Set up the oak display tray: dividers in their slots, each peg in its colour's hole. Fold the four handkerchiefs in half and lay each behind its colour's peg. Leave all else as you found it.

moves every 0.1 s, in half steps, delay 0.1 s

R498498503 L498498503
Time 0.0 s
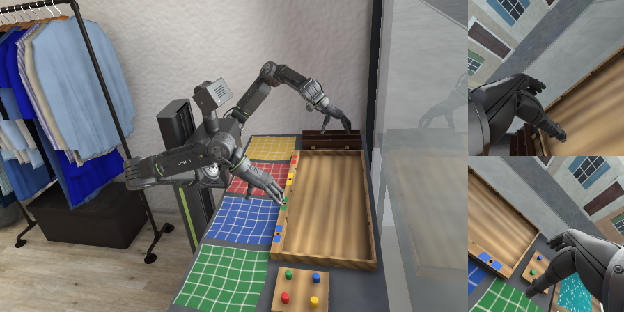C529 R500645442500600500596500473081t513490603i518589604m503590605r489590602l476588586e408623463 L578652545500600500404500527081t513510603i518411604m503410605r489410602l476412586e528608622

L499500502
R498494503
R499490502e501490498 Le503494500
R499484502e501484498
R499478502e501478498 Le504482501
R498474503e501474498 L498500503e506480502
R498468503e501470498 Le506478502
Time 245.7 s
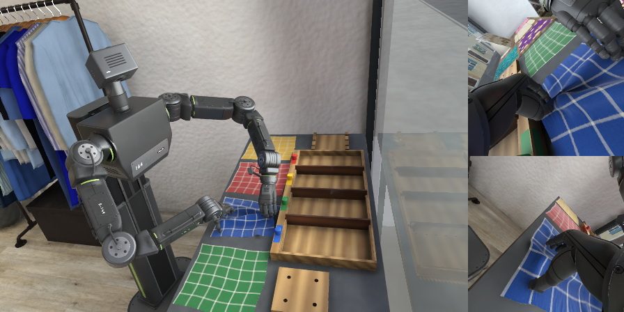C529 R458705491503599511527488596077t513499604i518587605m503589605r489590602l476588586e391660422 L499701492500600500527500596001t513465603i517452605m503451604r489455603l476454592e489629579

hold
Rt499495499
hold
hold
Rt500495499
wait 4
Rt501495499
hold
hold
Rt501495500
hold
hold
hold
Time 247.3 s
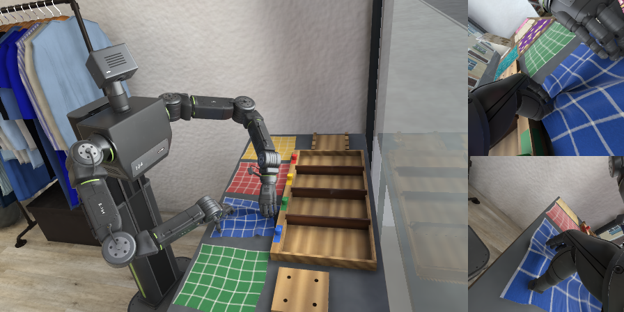C529 R458705490503599511527488596077t513498604i518588605m503589605r489590602l476588586e391660422 L500701492500600500527500596001t513465603i517452605m503451604r489455603l476454592e489629579

hold
Rt502496499
Rt502495499
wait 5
R497500498
hold
hold
R498498499
hold
R498496499
R497492500t499501501i500501500m500497500r500498500l500498501
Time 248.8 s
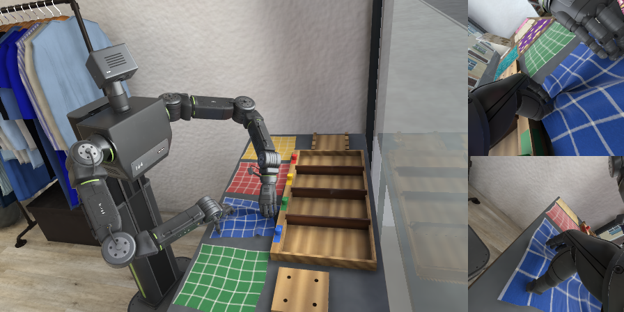C529 R458705490503599512527488596081t515494603i518588605m503589605r489590602l476588586e390660422 L499701492500600500527500596001t513465603i517452605m503451604r489455603l476454592e489629580

R497488500t498497500m500499500r500499500l500499500
R496486502t498500501i500499500m500497500r500497500l500498501
R496482505t499498500m500499500r500499500
R495480506t499501500i500498500m500498500r500498500
R495482511m500499500
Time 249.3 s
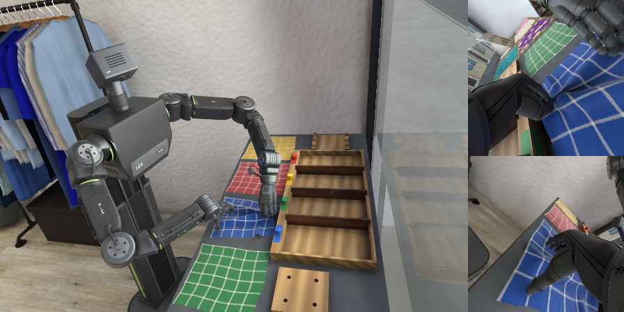C529 R457702491504599512527488596081t513493604i518586605m503586605r489587602l476585587e391659421 L499701492500600500527500596001t513465603i517452605m503451604r489455603l476454592e489629580

R495486514499500502500t500501500i500499500l500502499
R496492516497500500500t500501500i500499500m500499500r500499500l500498501
R496496519494500501500t500502500i500498500r500499500l500501500
R496498519493500503500m500498500r500498500l500498501
R496498522493500503500t500502500i500498500m500499500l500501500
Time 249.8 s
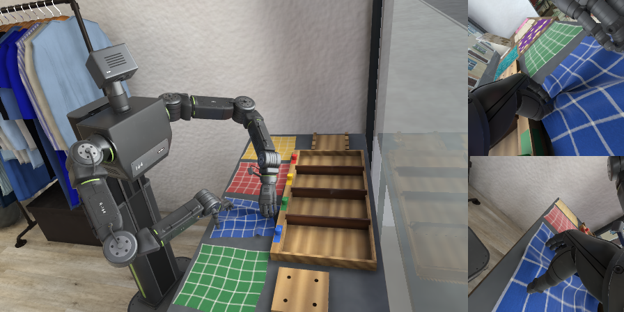C529 R457700494503600509527490596076t513495604i518583605m503585605r489585602l476586587e393659422 L499701492500600500527500596001t513465603i517452605m503451604r489455603l476454592e489629580

R497498525493500503500m500498500r500498500l500497502
R497500528492500501500t500502500i500498500m500499500l501500500
R498500530m500497500r500498500l501497502
R498500530492500501500t500502500i500498500m500499500l500499500
R498502530t500501500m500498500r500498500l500497501
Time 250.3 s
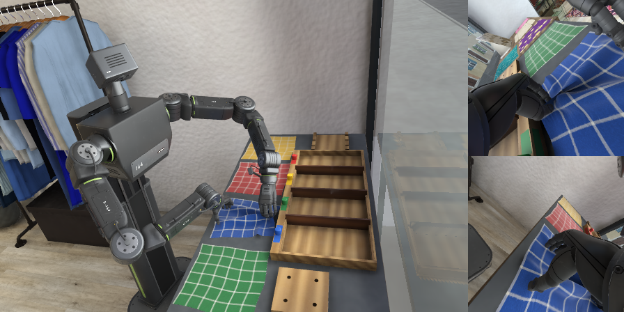C529 R457700499501600504527496596071t513498604i518581605m503582605r489582602l477582589e397659425 L499701492500600500527500596001t513465603i517452605m503451604r489455603l476454592e489629580

R498502530494500501500t500501500m500498500r500498500l500498501
R497504528494500501500l500498501
R498502526l500498501
R499502519496500502500l500499500
Rl500499500
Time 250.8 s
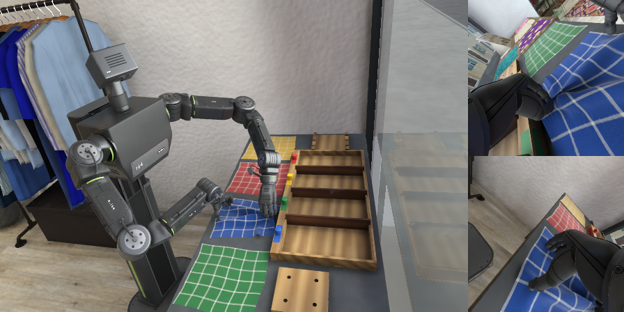C529 R457701504500600501527499596068t513499604i517580605m503580605r489581602l477580590e400660429 L500701492500600500527500596001t513465603i517452605m503451604r489455603l476454592e489629580

hold
Rl500500501
hold
hold
R497500500t500501500i500499500m500499500r500499500l500501500
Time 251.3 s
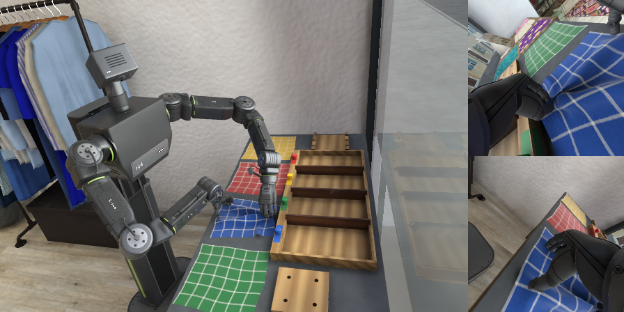C529 R457701505500600500527500596068t513499604i517580605m503580605r489580602l477580590e401660430 L499701492500600500527500596001t513465603i517452605m503451604r489455603l476454592e489629580

R497502500t500502500i500498500m500498500r500497500l500499500
R497504500t500506501i500496501l500499500
R498504499t500503500m500497500r500497500l500498501
R498506499t500504500i500497500m500499500
R498506499t500506500i500496500m500499500r500497500l499500500
R497506500t499500500i500501500
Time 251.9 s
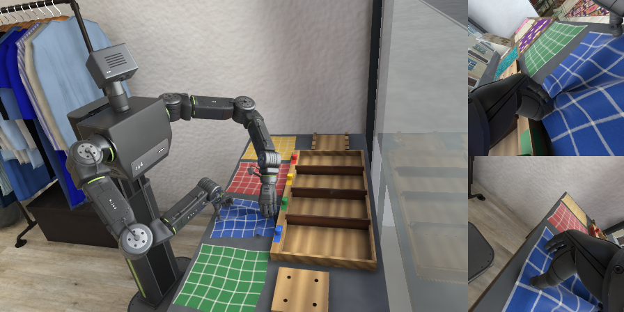C529 R457702505500600500527500596058t513505605i517574605m503577605r489576602l477577591e400661430 L500701492500600500527500596001t513465603i517452605m503451604r489455603l476454592e489629580

R497506500t500504500i500499500m500497500l500499500
R497506500t500499500m500498500
R497508500t500502500i500499500m500499500
R497508500t500498500m500499500
R497508500
